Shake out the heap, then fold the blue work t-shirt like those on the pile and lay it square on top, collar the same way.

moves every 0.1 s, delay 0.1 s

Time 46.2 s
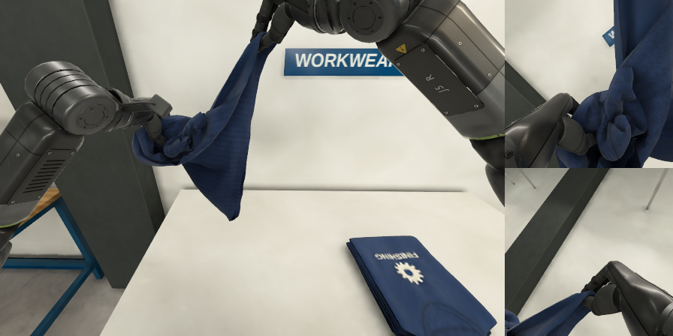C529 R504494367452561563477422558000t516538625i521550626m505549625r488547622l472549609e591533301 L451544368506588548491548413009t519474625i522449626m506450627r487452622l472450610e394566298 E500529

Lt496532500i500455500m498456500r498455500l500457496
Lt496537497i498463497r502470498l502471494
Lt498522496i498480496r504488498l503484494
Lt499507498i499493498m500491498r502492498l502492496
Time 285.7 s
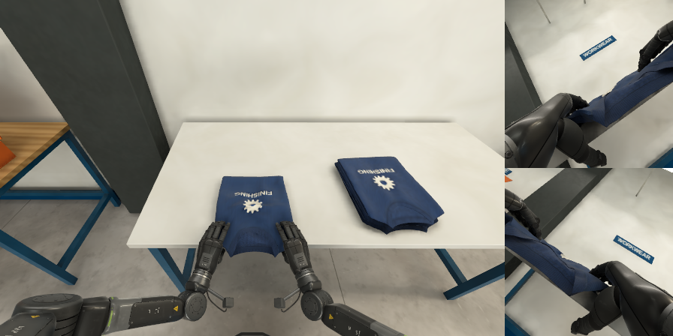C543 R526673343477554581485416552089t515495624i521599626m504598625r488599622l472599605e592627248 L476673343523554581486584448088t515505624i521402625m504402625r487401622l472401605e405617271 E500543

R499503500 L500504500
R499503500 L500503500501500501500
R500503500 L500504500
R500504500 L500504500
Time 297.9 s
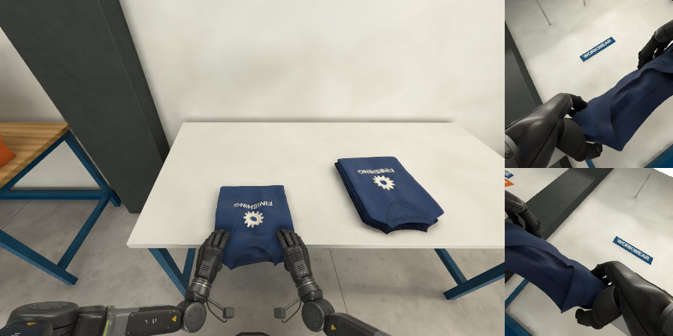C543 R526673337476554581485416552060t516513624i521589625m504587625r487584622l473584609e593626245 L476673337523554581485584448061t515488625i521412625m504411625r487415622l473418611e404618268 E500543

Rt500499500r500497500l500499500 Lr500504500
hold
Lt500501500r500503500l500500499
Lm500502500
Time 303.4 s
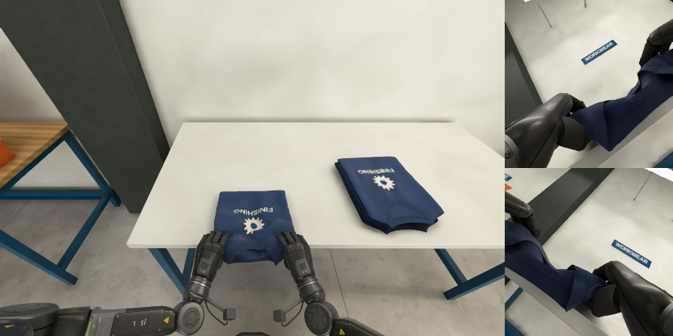C543 R524659333476554581485416552005t517544622i522565625m504562625r487560622l472560609e598624239 L478660334523554581485584448008t516459622i521437625m504437624r487440621l472438609e397614267 E500543

R502475507 L499475507
R501474507r500498499l500499500 L499475506
R501474507 L499475506
R501475507 L499475507501500500500
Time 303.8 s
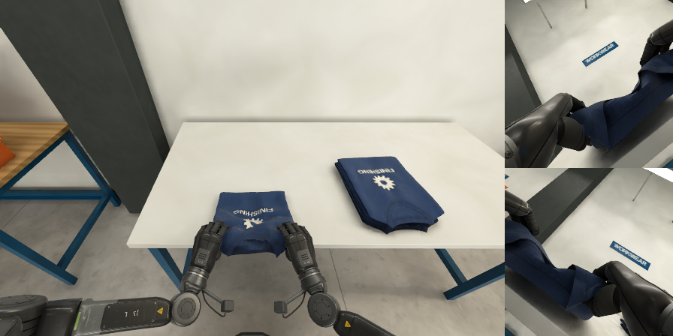C543 R524650335477554581485416552005t517544622i522565625m504562626r488559622l472560609e600623239 L478650336523555580485584447008t516459622i521437625m504437624r487440621l472438609e394610269 E500543

R502476506 L499476507
R501478506 L499478506
R501482505 L499482504e495491505
R500488503 L499488503
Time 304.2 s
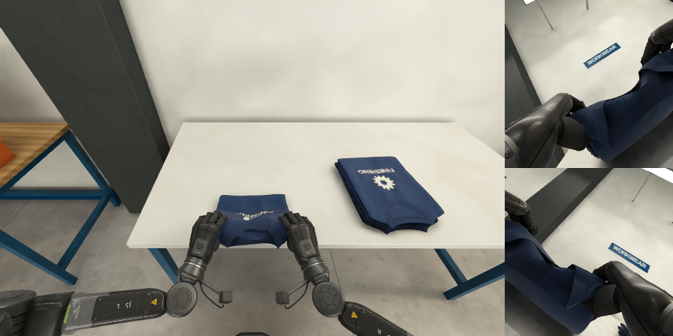C543 R525641338477554581485416552005t517544622i522565626m504562625r487559622l472559609e602622239 L477641339523554581485584448008t516459622i521437625m504437624r487440621l472438609e391607269 E500543

hold
hold
hold
hold
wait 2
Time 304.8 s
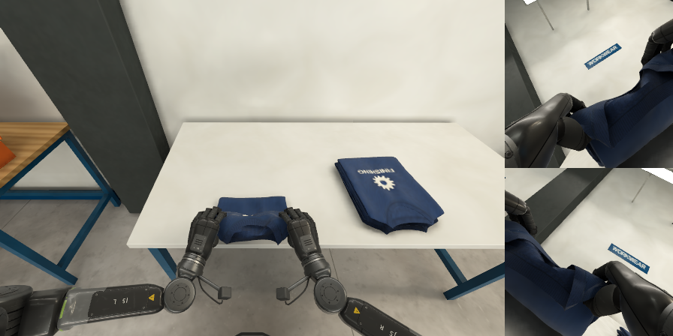C543 R525638339477554581485416552005t517544622i522565626m504562625r487559622l472559609e602622240 L477638339523554581485584448008t516459622i521437625m504437624r487440621l472438609e390605271 E500543

hold
R500495502 L500495502
R500491505 L500491504
R501483509 L500483508499500500500
R501478512499500499500 L500478512
R500471516498500499500 L500471515498500501500
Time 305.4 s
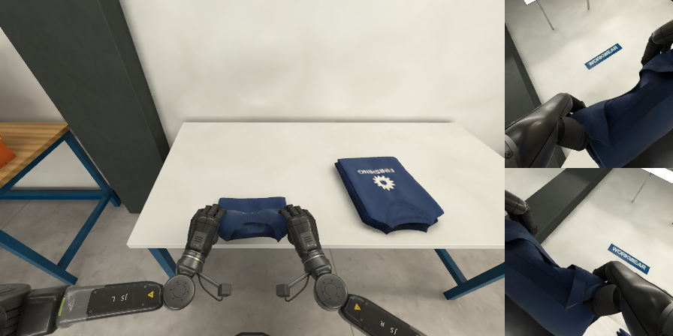C543 R525635340477554581485416552005t517544622i522565626m504562625r487559622l472559609e602621241 L477636341523554581485584448008t516459622i521437625m504437624r487440621l472438609e389604271 E500543

R500468518 L500468517
R500466520498500500500 L500466518498500501500e496484513
R501466520 L500466519498500500500e496483515
R500467520498500499500 L500466520498500500500e497482515
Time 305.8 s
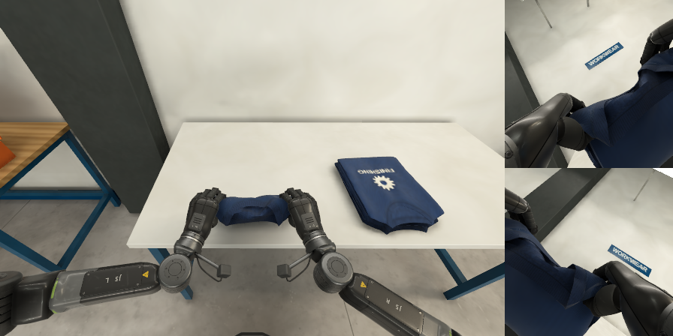C543 R525624347477556579484417554005t517544622i522565626m504562625r487559622l472559609e603619249 L477624347523556579484583446008t516459622i521437625m504437624r487440621l472438609e388599275 E500543

R500468521498500499500 L500467521498500501500
R500468523498500499500 L500468523498500501500
R500470525498500500500 L500470525
R500470526498500500500e501482533 L500470526498500500500
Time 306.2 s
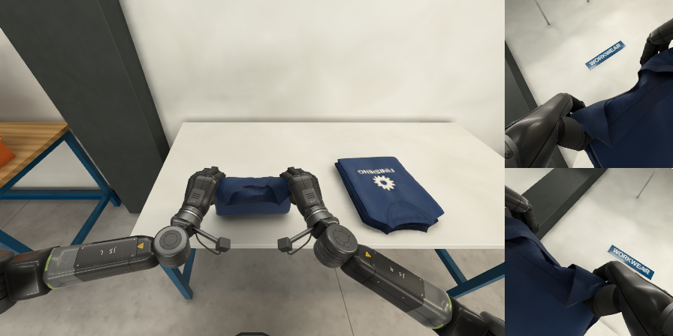C543 R525612355478559578483419556005t517544622i522565625m504562625r487559622l472559609e605614260 L477612355522559578484581443008t516459622i521437625m504437624r487440621l472438609e387593280 E500543

R500470526498500500500e500480533 L499470526
R500469524 L500469524498500501500t500493497i500507498
R500469521499500499500 L500469521t500494498i500506498
R500467517 L500466517499500500500t500493498e502479514
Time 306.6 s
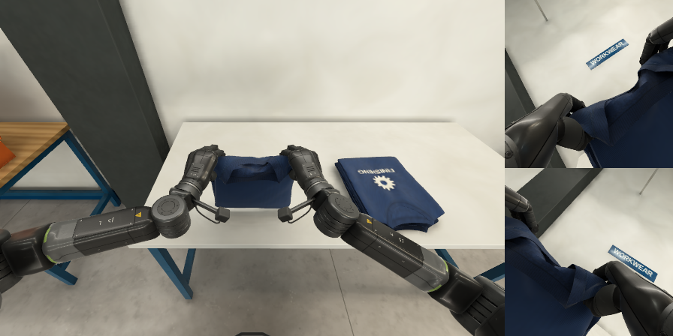C543 R525601365478561576483421559005t517543622i522565625m504562625r487559622l472559609e605607272 L477601365522561576483579441007t516459622i521437625m504437624r487440621l472438609e388586286 E500543

R500464513499500500500 L499465513t500494499e500477512
R500463510 L499463510t500494498
R500462508 L500462508r500501500l501501500
R500465506 L500465506
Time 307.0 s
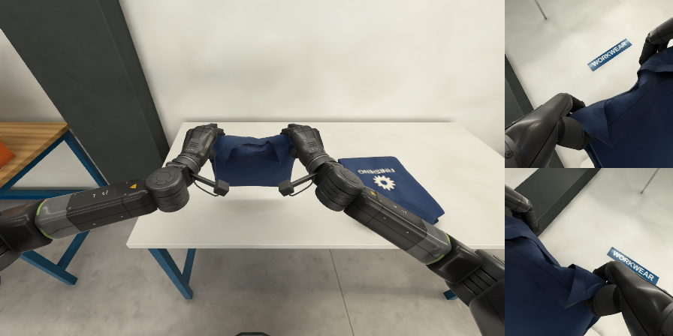C543 R525588371478562575483422560005t517543622i522565625m504562625r487559622l472559609e605599281 L477588371522562575483578440007t516459622i521437625m504437624r487440621l472438609e388578291 E500543

R500469505e501481515 L500469505
R500477503e501485511 L500477503
R501484502 L500484502
L500492500
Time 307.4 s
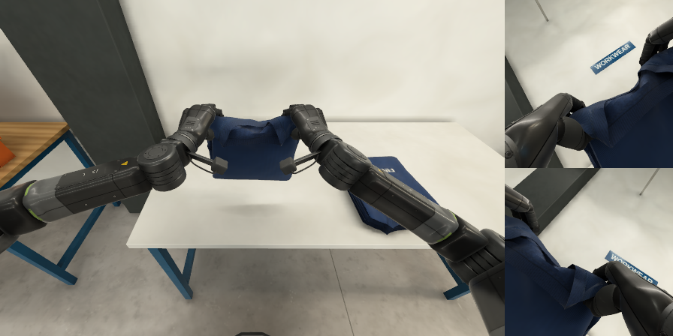C543 R525576374478562575483422560005t517543622i522565625m504562625r487559622l472559609e605592287 L477576374522562575483578440007t516459622i521437625m504437624r487440622l473439609e389572293 E500543

R500496499
hold
hold
hold
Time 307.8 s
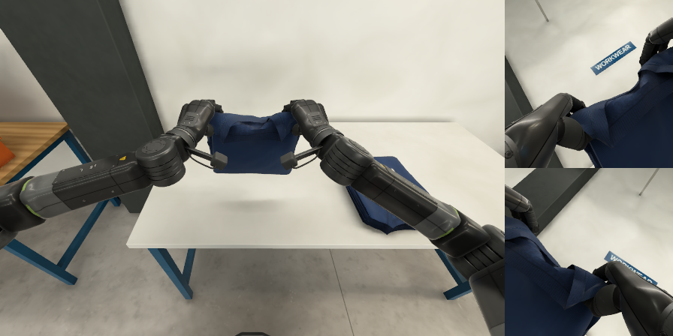C543 R525574374478562575483422560005t517543622i522565625m504562625r487559622l472559609e605592288 L477574374522562575483578440007t516459622i521437625m504437624r487440622l473439609e389571294 E500543

hold
R500498497 L500498498
hold
hold
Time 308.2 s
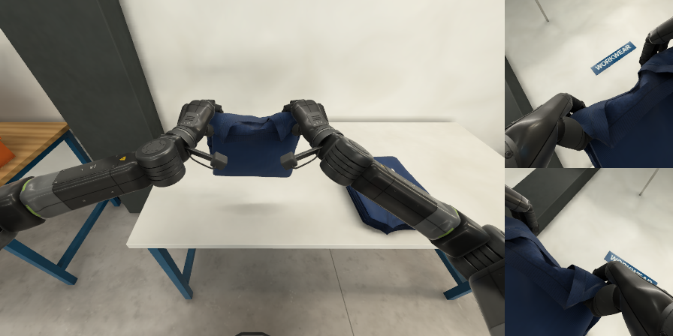C543 R525574374478562575483422560005t517543622i522565625m504562625r487559622l472559609e605592288 L477574374522562575483578440007t516459622i521437625m504437624r487440622l473439609e389571294 E500543

L500498498
hold
hold
hold
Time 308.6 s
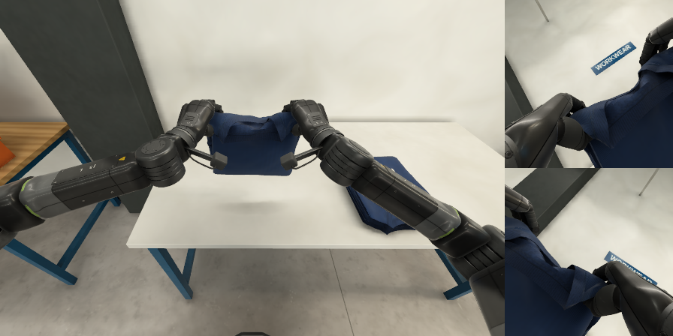C543 R525574374478562575483422560005t517543622i522565625m504562625r487559622l472559609e605592288 L477574374522562575483578440007t516459622i521437625m504437624r487440622l473439609e389571293 E500543

hold
hold
hold
hold
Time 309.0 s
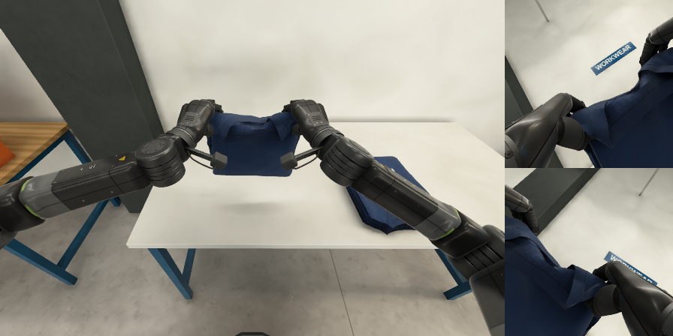C543 R525574374478562575483422560005t517543622i522565625m504562625r487559622l472559609e605592288 L477574374522562575483578440007t516459622i521437625m504437624r487440622l473439609e389571293 E500543

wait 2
B500498500
B501493500
B501486501
B501478501
